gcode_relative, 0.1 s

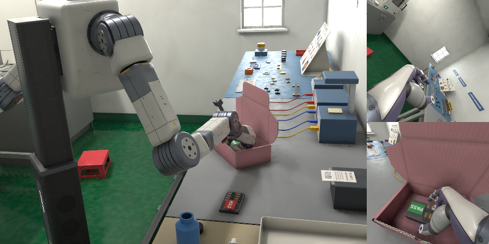R 519 -144 34, 12 55 -83, 98 -21 0, 46, tips 15 5 124, 15 88 125, 7 44 74, -10 40 66, -22 39 59. L 310 499 369, 95 -31 1, -31 -95 8, 18, tips 15 -23 124, 16 -70 125, 6 -43 74, -10 -40 66, -21 -39 59. Base. Camera -353 -1232 657, 48 81 -35, 85 -53 -6

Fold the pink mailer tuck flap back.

T1 G91 G1 X0.0 Y0.0 Z5.0 A0.0 B0.0 C0.0 S46.5
T2 G91 G1 X3.5 Y-2.4 Z-3.0 A-0.2 B0.2 C-1.0 S18.7
T2 M100 (thumb) -0.5 3.2 0.4
T2 M100 (index) -0.5 -2.8 0.1
T2 M100 (middle) 0.1 0.1 1.1
T2 M100 (ring) 0.0 0.4 1.0
T2 M100 (little) -0.4 -0.2 1.0
